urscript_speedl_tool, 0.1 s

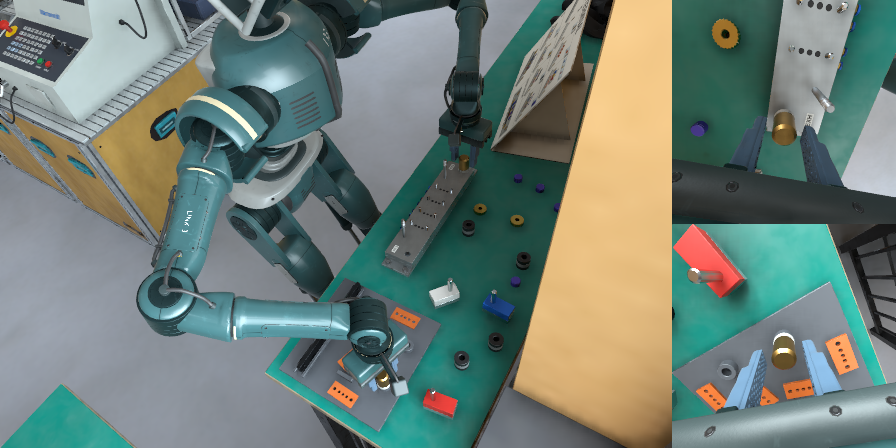R -71 904 373, 0 100 0, -78 0 -63, 40. L 161 886 893, 0 100 0, -79 0 61, 38. Base. Camera 961, -13 76 63, 99 17 0

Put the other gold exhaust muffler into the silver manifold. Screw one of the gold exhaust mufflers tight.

speedl(in_tool([0.000, -0.001, 0.025, 0.01, 0.03, -0.01]), a=5) # right
rq_move(161) # right
speedl(in_tool([0.001, -0.001, 0.022, 0.00, 0.00, 0.00]), a=5) # left
rq_move(166) # left
set_base([0.000, 0.000, 0.00])
